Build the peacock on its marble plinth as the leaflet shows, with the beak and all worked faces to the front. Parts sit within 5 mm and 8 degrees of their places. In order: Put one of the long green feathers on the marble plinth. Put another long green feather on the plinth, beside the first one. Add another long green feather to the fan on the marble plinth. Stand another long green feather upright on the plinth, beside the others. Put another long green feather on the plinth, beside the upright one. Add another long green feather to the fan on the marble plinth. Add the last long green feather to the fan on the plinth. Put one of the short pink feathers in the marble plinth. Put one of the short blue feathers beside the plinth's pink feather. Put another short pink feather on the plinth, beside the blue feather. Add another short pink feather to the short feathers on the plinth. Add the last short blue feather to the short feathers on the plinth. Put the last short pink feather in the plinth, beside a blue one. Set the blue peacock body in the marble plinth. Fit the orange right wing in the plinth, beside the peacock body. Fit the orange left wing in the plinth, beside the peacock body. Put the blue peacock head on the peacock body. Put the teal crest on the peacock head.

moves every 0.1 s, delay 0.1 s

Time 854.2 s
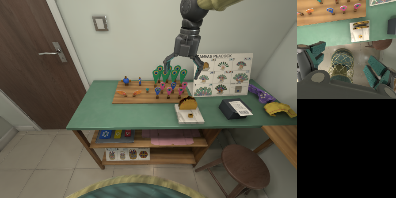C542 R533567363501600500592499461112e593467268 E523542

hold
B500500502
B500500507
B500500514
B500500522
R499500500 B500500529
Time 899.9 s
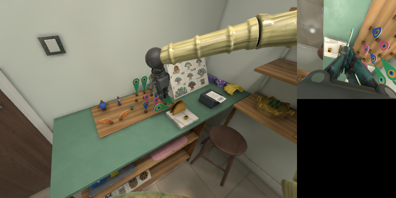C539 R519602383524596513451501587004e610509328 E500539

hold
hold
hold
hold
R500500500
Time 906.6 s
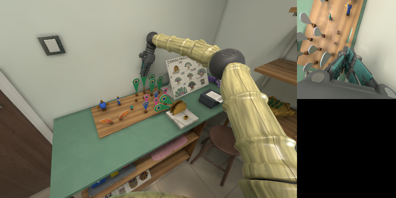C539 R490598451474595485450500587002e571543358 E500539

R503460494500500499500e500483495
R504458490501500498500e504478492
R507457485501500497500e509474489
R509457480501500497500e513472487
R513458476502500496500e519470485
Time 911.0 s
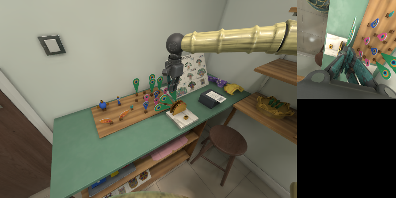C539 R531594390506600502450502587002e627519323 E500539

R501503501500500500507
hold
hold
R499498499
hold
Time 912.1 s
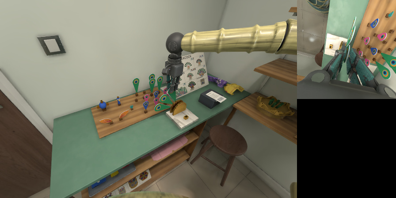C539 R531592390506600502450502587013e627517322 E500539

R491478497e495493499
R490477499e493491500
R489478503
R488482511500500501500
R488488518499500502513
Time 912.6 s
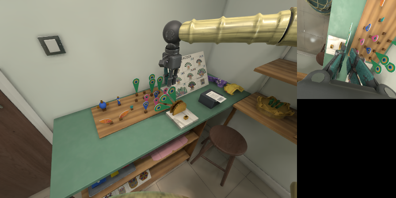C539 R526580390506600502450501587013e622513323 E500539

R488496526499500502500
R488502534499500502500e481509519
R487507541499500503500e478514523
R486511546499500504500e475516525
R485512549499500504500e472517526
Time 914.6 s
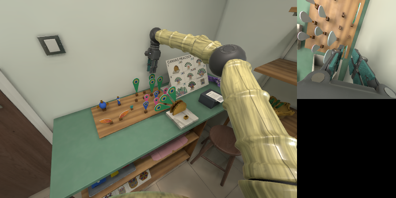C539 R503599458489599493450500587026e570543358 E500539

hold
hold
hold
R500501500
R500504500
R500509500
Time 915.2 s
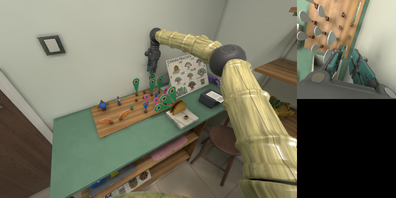C539 R504600459489599493450500587026e570543358 E500539

R500514501
R500517501
R500518500e504512503
R500515500e504510502
R500510500
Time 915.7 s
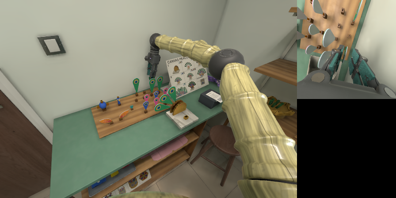C539 R504609459489599493450500587026e571548359 E500539

hold
R500501499
R500500500500500500474
hold
hold
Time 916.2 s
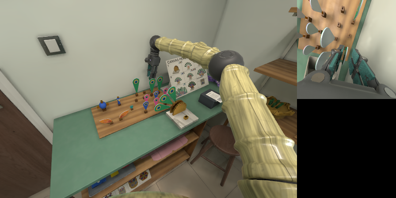C539 R504610459489599493450500587012e571548359 E500539

hold
hold
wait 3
R500498500
R500495500
R500490499
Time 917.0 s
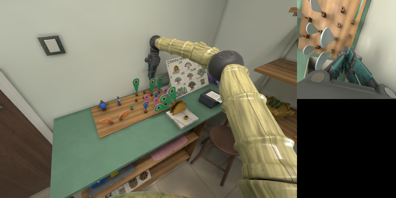C539 R504609459489599493450500587002e571547359 E500539

R500485499
R500479499
R500474499
R501468497
R503462494e503484494
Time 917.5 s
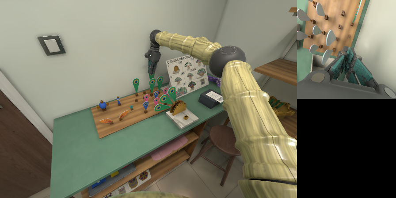C539 R504599458489599493450500587002e570541357 E500539

R506457490e508482493
R509456487
R511455483
R512455480499500500500
R516456477e522478486
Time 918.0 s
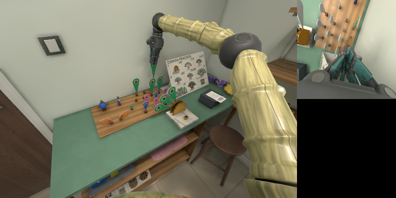C539 R508575452489599494450500587002e578528351 E500539

R518460474
R521466471
R522471468
R524479464498499500500
R526487462e542492478
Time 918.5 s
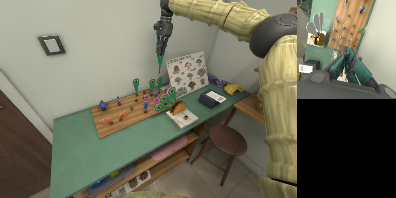C539 R519556436489599494450500587002e596517341 E500539

R527498461e546498477
R528507460e547501476
R527516461e546505476
R526522463e543508477
R523528466e539511479
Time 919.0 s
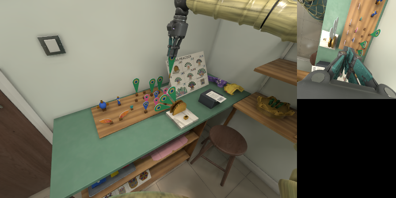C539 R534558415489599493450501587002e621518327 E500539

R520532470e534514482
R517534475e528515486
R514533480e523514489
R510529485e517512492
R507524489499500500500e512510495
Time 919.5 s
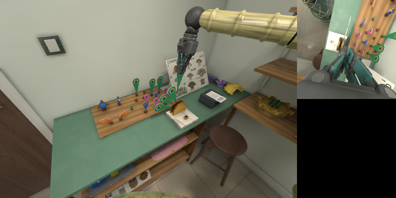C539 R543575400489599492450501586002e636525319 E500539

R504517493e507508498
R501511497
R500507499
R500504500
hold
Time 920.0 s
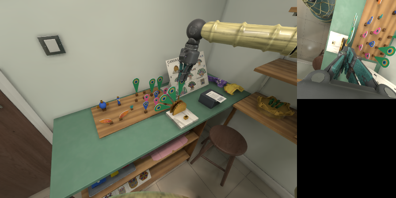C539 R545583398489599491450502586002e638527318 E500539

hold
hold
hold
hold
R499499500
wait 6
R499503500
R500506500
R500507500
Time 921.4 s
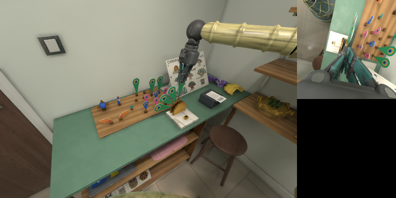C539 R545584398489599491450502586002e638528319 E500539

R500506500
R499508500
R499510499
R499511499
R500509500
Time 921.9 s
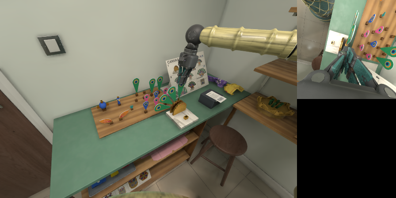C539 R545589398489599491450502586002e638529319 E500539

R499506500
R499504500
hold
hold
R500505500500500500510
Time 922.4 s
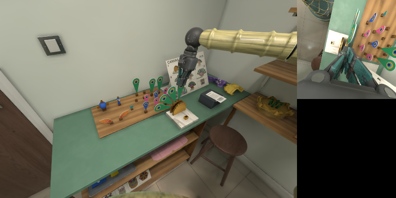C539 R545590398489599492450502586002e638529319 E500539

R499505500500500500507
R499504500
hold
hold
hold
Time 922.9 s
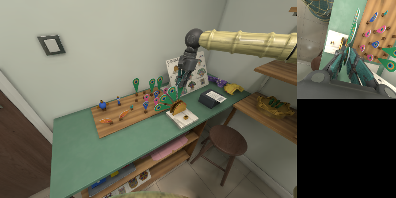C539 R545591398489599491450502586013e638530319 E500539

hold
R500497500
R500495500
R499490499e500500500
R499485499
R499479500
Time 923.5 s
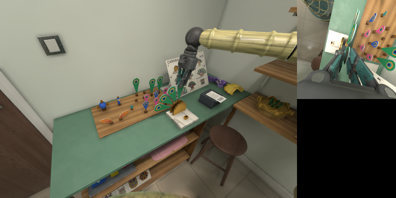C539 R545588398489599492450502586013e638529319 E500539

R497475501
R494476505
R491479509
R485486515501500499500e481493513
R479493520501500498513e476495518
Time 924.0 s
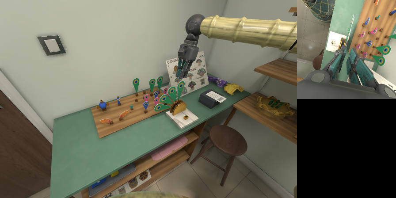C539 R541575402490599492450502587013e632523321 E500539

R473503526501500498500e470498524
R469510531502500498500e466501527
R466517534502500498500
R464520536502500498500
R463522537502500498500
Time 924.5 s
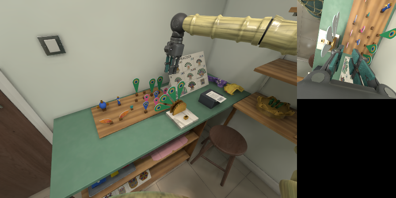C539 R524581419493600494450502586026e612524336 E500539

R464522536503500498500e456510527
R467523533503500498500e459513524
R470523530503500498500e463513520
R475521525
R481519519502501499500
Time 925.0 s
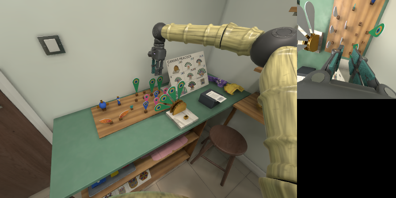C539 R507593436497600496450502586026e590530349 E500539

R488516513
R492513508
R496509504
R498505501
R500502500
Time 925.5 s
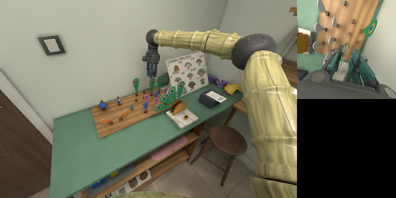C539 R503600441497600498450501587026e584533352 E500539

hold
hold
hold
R500501500
R500504500
R500509500
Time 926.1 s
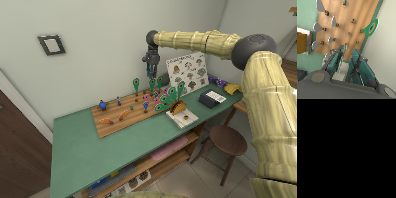C539 R503600441497600498450501587026e585534352 E500539

R500514500e502508502
R500517501e502510503
R500517501e502509503
R500512500
R500508499
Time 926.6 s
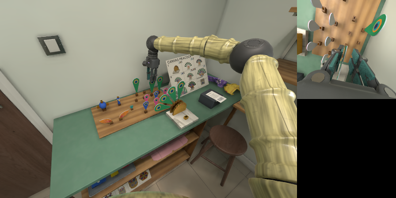C539 R503608441497600498450501587026e585538353 E500539

hold
hold
R500500500500500500474
hold
hold
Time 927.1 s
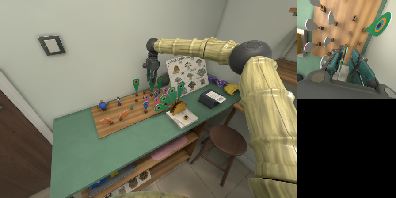C539 R504610441497600498450501587010e586538353 E500539

hold
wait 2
R500498500
R500495500
R499490500
R499485499
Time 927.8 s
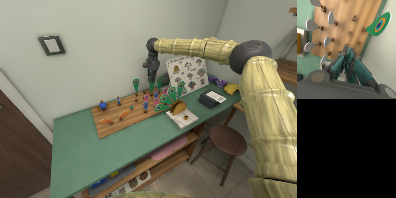C539 R504609441497600498450501587002e585537353 E500539

R500478499
R502474498e501491496
R507471496499500501500e507491494
R513472493499500502500e513490493
R520473490498500503500e521490490
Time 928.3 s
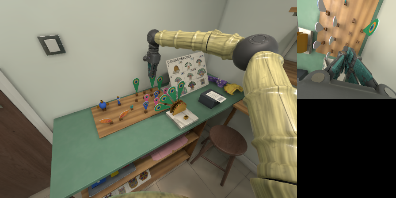C539 R506595440496600497450501587002e588531350 E500539

R526477486497499504500e529494488
R534482482496499505500e538497485
R541486479495500506500e545501481
R546489476495500508500e549504479
R548492475495500508500e550506476
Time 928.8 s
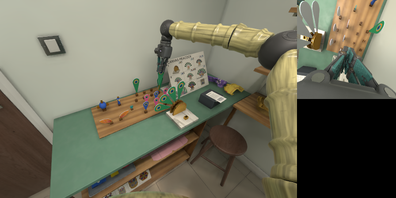C539 R523585431487599492450501587002e610530340 E500539

R549493475494500508500e549510475
R548493475494499507500e546512474
R546495475495499507500e542512474
R543497476495500507500e538511474
R536500479495500506500e532512477
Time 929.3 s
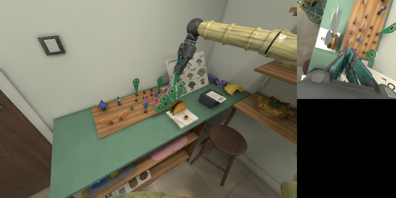C539 R551581416472594483449501586002e635536326 E500539

R529504482496499505500e525512482
R521507485497499503500e519511486
R514507489497500502500
R506507493
R501508496499500501500
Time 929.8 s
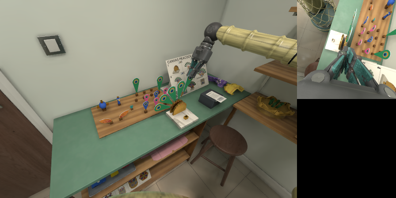C539 R562584409466592478449502586002e644541319 E500539

R498506498
R498503499
R499501499
hold
hold
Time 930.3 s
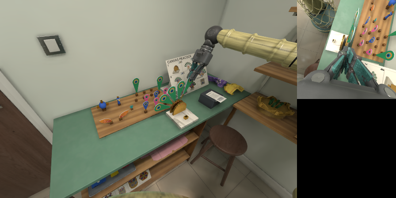C539 R562586408466591478449502586002e645541318 E500539

hold
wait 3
R498503500
R497506500
R497507499
R497506499
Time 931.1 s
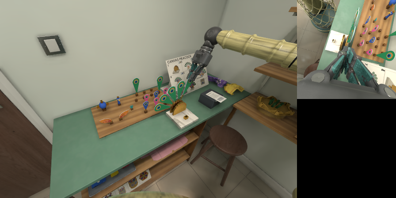C539 R561588408466591477449502586002e645542318 E500539

R497507498
R496509498
R496510498
R496509498
R497506498
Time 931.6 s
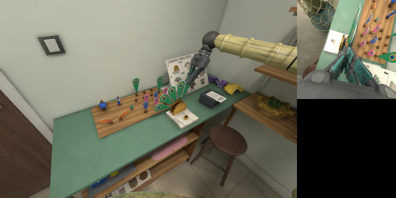C539 R560593407466591477449502586002e645543319 E500539

hold
R498502499
hold
hold
R499502500500500500510
R499502500500500500507
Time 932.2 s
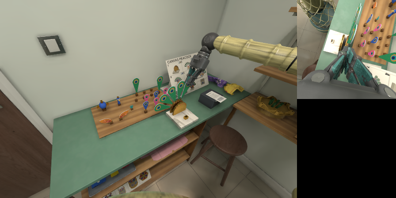C539 R559594407466591478449502586003e645543319 E500539

hold
R499499499
hold
hold
hold
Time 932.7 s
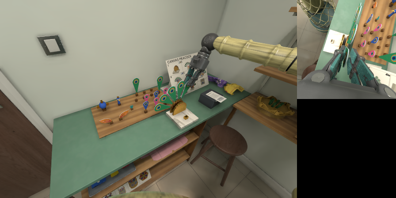C539 R559594407466591478449502586013e645543319 E500539

hold
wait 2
R500498500
R501496501
R502491502
R503486502
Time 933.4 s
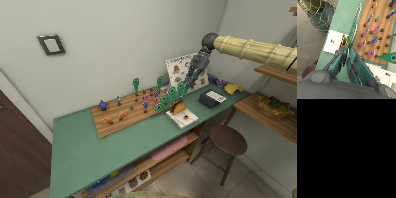C539 R560592407466591478449502586013e645543319 E500539

R505481503e499496500
R505478505e497495501
R500478507501500499500e493492504
R493478509
R484483511501500498500
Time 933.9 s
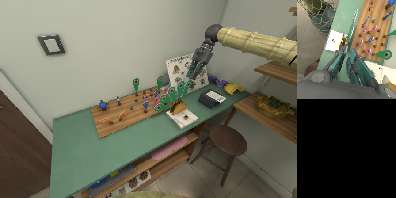C539 R560581410466592479449501586013e642539320 E500539

R476489513502500496513
R467496515503500496500
R458502515503500496500e471493522
R452507516503500495500e466494525
R449510517503500494500e461492525
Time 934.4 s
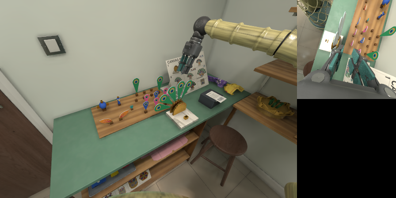C539 R544579418473594482449502586026e627534331 E500539

R448510517504501495500e459492524
R448510517504501495500e458494523
R449510517504500495500e456496523
R448511517504500495500e454496521
R448511517504501495500e451497520
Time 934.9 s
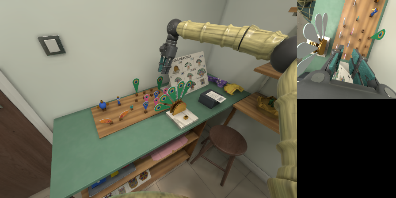C539 R516585427482598488449502586026e602531344 E500539

R449510517504500495500e449498518
R449510517504500495500e447500517
R450511517504501495500e447502515
R455513515504501495500e451505512
R460514513504500496500e456507510
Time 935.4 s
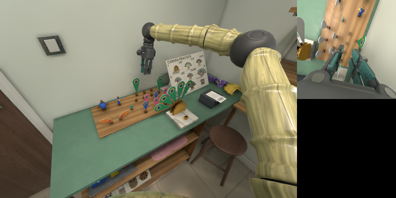C539 R488591437492599493450502587026e574532354 E500539

R468514511503500497500
R476513508502500498500
R484512505502500498500
R491509504
R495506502
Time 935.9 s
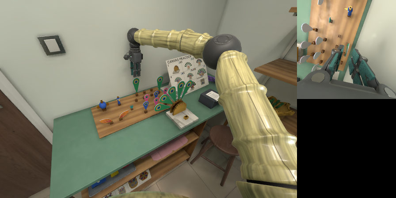C539 R474599442498600497450501586026e559535356 E500539

R499504501
hold
hold
hold
R500501500
R500504500
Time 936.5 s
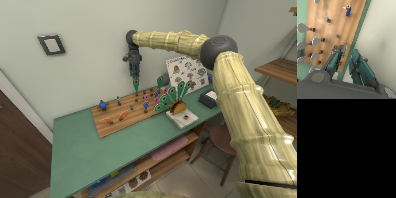C539 R474600442498600497450501587026e559535357 E500539

R500509500
R500514500501500500500
R500517499e504508503
R500517499e504510503
R500514500
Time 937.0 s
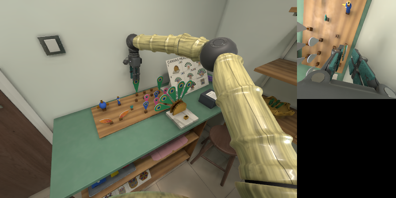C539 R474606442498600498450500587026e560539358 E500539

R500508500
R500503499
hold
hold
R499500500500500500474
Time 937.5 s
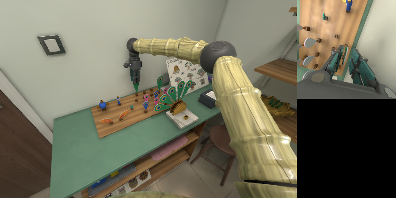C539 R474610442497600498450500587026e560540358 E500539

hold
hold
R500499500
hold
hold
